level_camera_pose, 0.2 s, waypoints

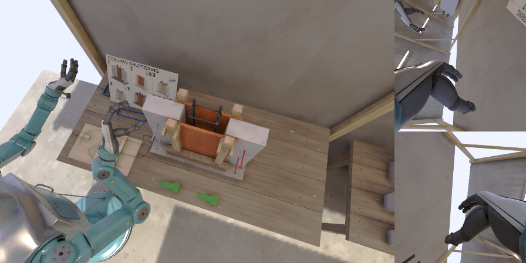R -196 623 294, 83 -15 54, -38 -86 34, 75, tips 15 2 125, 21 91 126, 4 92 125. L -552 783 623, 20 -38 90, -80 47 37, 72, tips 15 -3 124, 21 -90 126, 4 -90 126. Base. Camera 1203, 2 93 36, 100 -2 0
R451656324583485554462414534075t500500500i500500500m500500500 L362696406520462590420547537072t500500500i500500500m500500500 B500500500

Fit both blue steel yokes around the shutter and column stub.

R451656324583485554462414534074 L362696406520462590420547538072 B504554482
